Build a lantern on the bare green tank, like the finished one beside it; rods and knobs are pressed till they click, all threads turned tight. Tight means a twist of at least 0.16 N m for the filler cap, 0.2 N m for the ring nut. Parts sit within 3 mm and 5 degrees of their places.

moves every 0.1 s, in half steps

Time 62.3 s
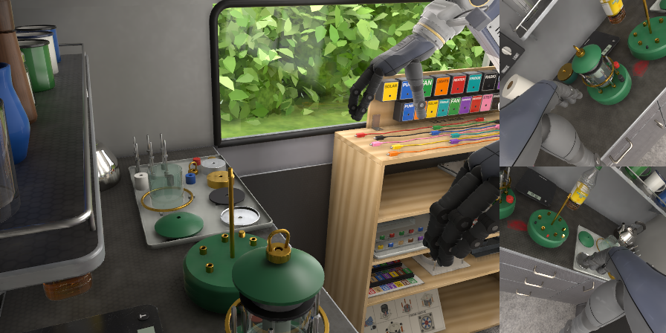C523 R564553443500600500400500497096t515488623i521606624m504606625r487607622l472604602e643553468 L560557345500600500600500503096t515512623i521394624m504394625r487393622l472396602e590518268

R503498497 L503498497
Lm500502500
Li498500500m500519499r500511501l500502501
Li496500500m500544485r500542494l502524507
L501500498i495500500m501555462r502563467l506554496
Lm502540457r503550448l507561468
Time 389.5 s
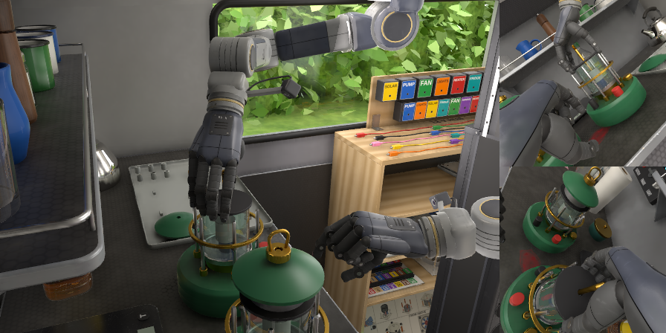C523 R490579408494600499487499401077t515500625i521592625m504592625r488587622l473589609e506535512 L533599395436577507576564492029t515484624i515423625m506456574r490460566l479461559e658567362

R501504503
hold
R502500501t502509501
hold
hold
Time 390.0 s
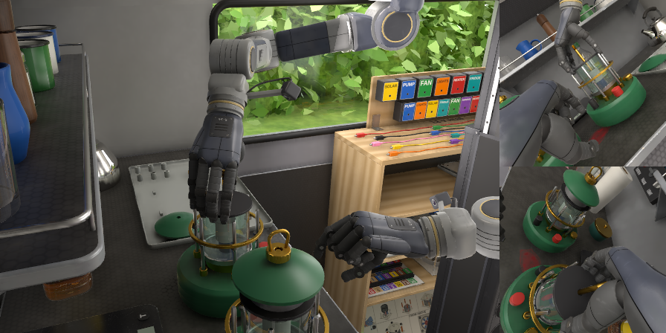C523 R490579408494600499487498401077t516500625i521592625m504592625r488586622l473589609e506536511 L533599395436577507576564492029t515484624i515423625m506456574r490460566l479461559e658567362

R503498503500498500500t500507501i500496501m500497500
Rt500502500i500499500m500499500
Rt500499500i500501500m500501500r500501500l500501500
R502498501500502500500t500498500i500502500m500502500r500503500l500502499
R502490501t500497500i500503500m500503500r500504500l500503499
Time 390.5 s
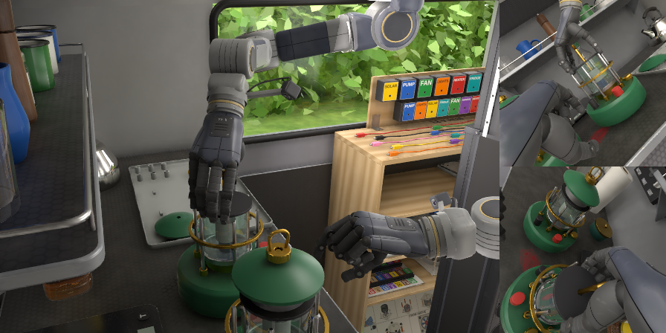C523 R490579408494600500487499401081t516498625i521594625m504594625r488588622l473589609e506536511 L533599395436577507576564492029t515484624i515423625m506456574r490460566l479461559e658567362

R502482501t500496500i500504500m500504500r500505500l500505498
R502476501t500493499i500509500m500509500r500512500l500510496
R501472503r500511500
R501480503r500510500l499508496
Rl499506497
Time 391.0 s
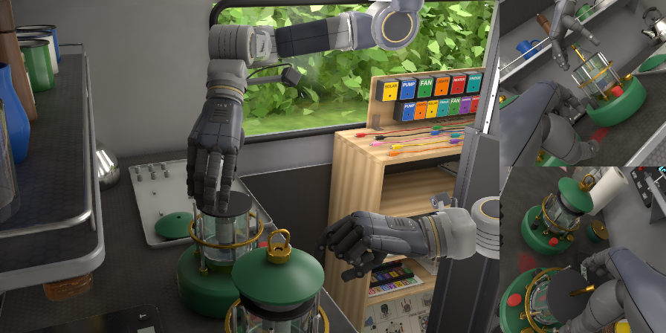C523 R490573408494600499487499401096t516491624i521602625m504603625r488603622l473599605e505533511 L533599395436577507576564492029t515484624i515423625m506456574r490460566l479461559e658567362

R504500502l499504498
Rt499500500
hold
hold
R501466507500502500500t500508501i500494500m500495500r500493500l500496502
R500434515500506500500i500491500r500490500e496464509
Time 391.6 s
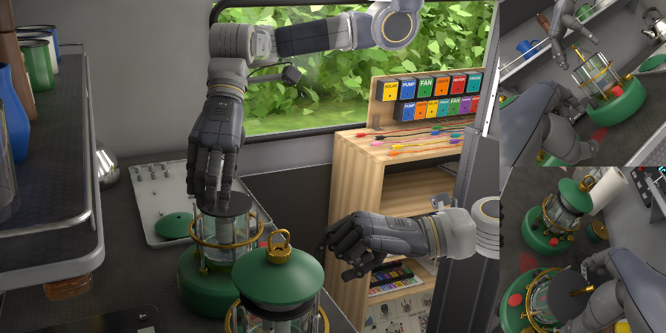C523 R490571409494600500486499401094t515492624i521600626m504602625r488602622l472601604e505532511 L533599395436577507576564492029t515484624i515423625m506456574r490460566l479461559e658567362

R498418539500520500500i500497499m500495500r500496500e497448530
R493420567500536500500t500504500i500498499m500495500r500496500e503446552
R491440592498546499500i500499500m500495500
R489464610499552497500t500503500i500496500m500499500l500497502
R487486615501554498500t500500499i500499500m500498500l500501500e527482585
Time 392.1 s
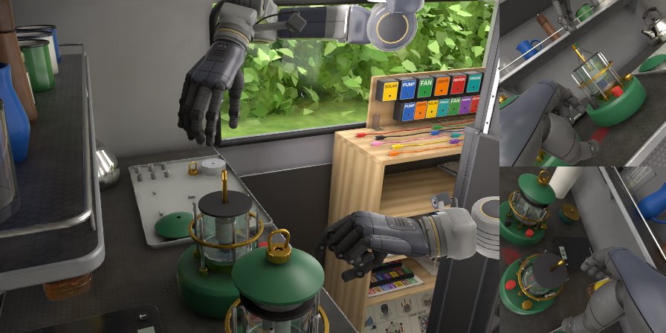C523 R488553429495600501453498412078t515501625i521593625m504595625r488594622l472598606e508521528 L533599395436577507576564492029t515484624i515423625m506456574r490460566l479461559e658567361

R486502617501554498500l500497501e534488584
R488514618499554497500t500499500e540502585
R489524616499554497500e544508577
R488530613501554498500e544508571
R489534611501552498500e549514562 Le496498494
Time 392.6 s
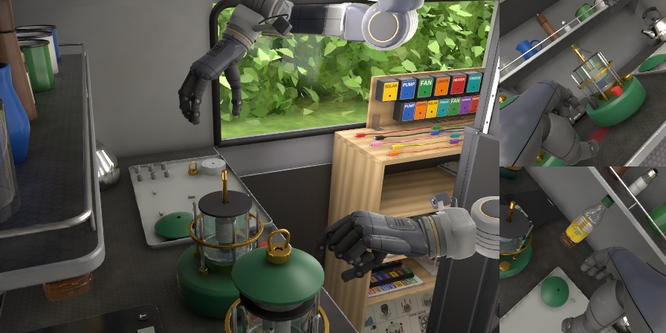C523 R484558461497600502415499447078t515500624i521593625m504593625r488594622l473592608e520521551 L533599395436577507576564492029t515484624i515423625m506456574r490460566l479461559e658567362

R489540610500552500500e551520556
R490546608500554500500e550522549
R489548605498554499500e551524543 Le500502504
R489550605499554497500e548526535
R492554604500552500500e547528528
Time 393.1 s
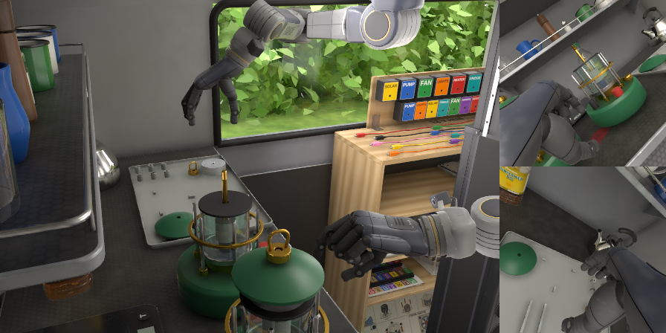C523 R480571491499600501400499497078t515500624i521593625m504593625r488594622l473591608e534528566 L533599395436577507576564492029t515484624i515423625m506456574r490460566l479461559e658567362

R492560600500552500500e544532524
R493562598500554500500e540534518
R493566596500554500500e536538512
R493568587500550500500e531536510
R495566579499546502500e525536503
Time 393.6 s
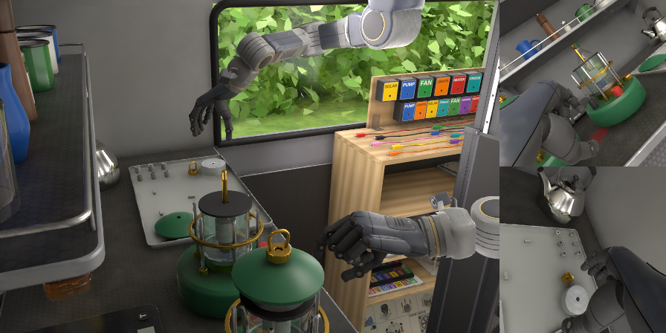C523 R477589518500600500411500546078t515500624i521593625m504593625r488594622l473591608e546538571 L533600395436577507576564492029t515484624i515423625m506456574r490460566l479461559e658567362

R497560565499536502500e522532501
R499554550500524500500
R500544538500512500500
R502534525500504500500
R503518512
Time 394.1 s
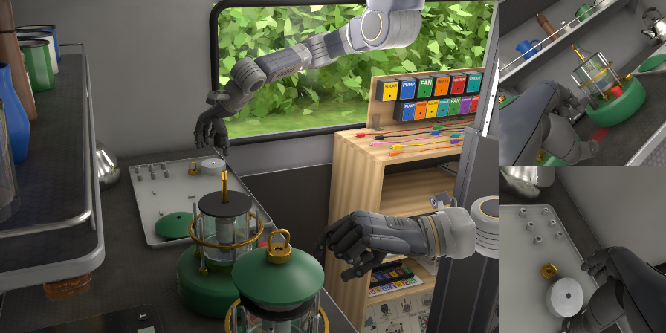C523 R476603531500600499423500563078t515500624i521593625m504593625r488594622l473591608e552545571 L533599395436577507576564492029t515484624i515423625m506456574r490460566l479461559e658567362

R503504503502500501500
hold
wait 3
R503498499
hold
R501498498
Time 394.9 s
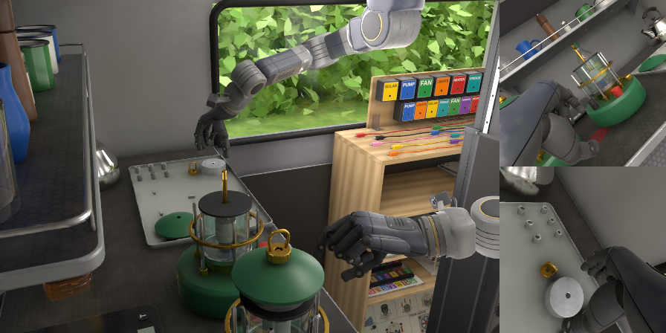C523 R476604532500600500423500563078t515500624i521593625m504593625r488594622l473591608e552546571 L533599395436577507576564492029t515484624i515423625m506456574r490460566l479461559e658567362

hold
hold
hold
R503522499
R503544499e499516493
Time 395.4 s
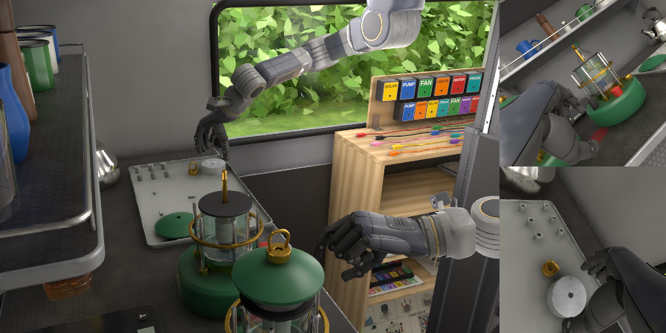C523 R476608531500600500423500563078t515500624i521593625m504593625r488594622l473591608e552547571 L533599395436577507576564492029t515484624i515423625m506456574r490460566l479461559e658567362

R501546498
R500536500
R502524501
R504512500
hold
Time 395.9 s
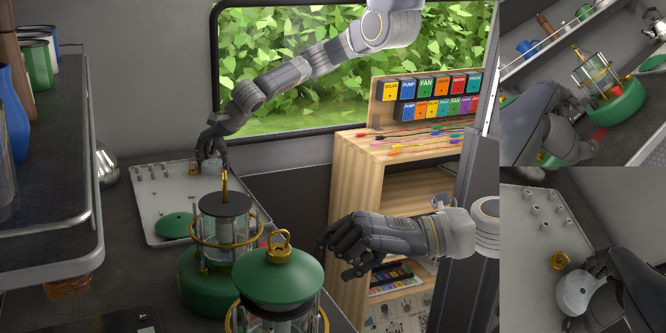C523 R476615531500600500423500563078t515500624i521593625m504593625r488594622l473591608e552550569 L533599395436577507576564492029t515484624i515423625m506456574r490460566l479461559e658567362

R502500501500500500500
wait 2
Rt500504500i500495500m500496500r500497500l500495501
Rt500512500i500487500m500488500r500489500l500494501
Ri500487500m500488500r500489500l500496500
Rt500510500i500495500m500495500r500490500l499501499
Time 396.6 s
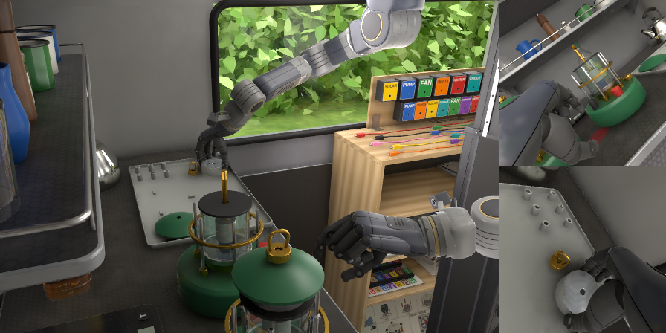C523 R476616531500600500423500563061t515508625i521584625m504583625r488585622l474583611e552551569 L533599395436577507576564492029t515484624i515423625m506456574r490460566l479461559e658567362

Rt500499500i500499500m500499500l499502498
Rt500505500i500497500r500496500l499498498
Rt501510500i500493500m500497500
Rt501515499i500491499m500496499
hold
Rt501515499i500490500m500495500r500498500l500499500
